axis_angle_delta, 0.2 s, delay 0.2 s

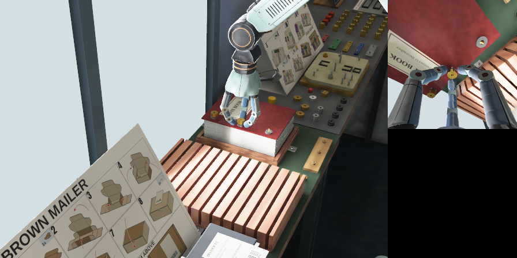R 468 134 99, 0 1 -100, -42 91 1, 25, tips 0 -20 147, 18 11 147, -18 10 147. Base. Camera -257 1131 894, 55 -62 -56, -74 -67 0

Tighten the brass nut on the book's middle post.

position: 0.0 0.0 0.0; rotation: 0.00 0.00 1.00 50.4; gripper: 2.6; thumb: 0.0 0.0 0.0; index: 0.0 0.0 0.0; middle: 0.0 0.0 0.0
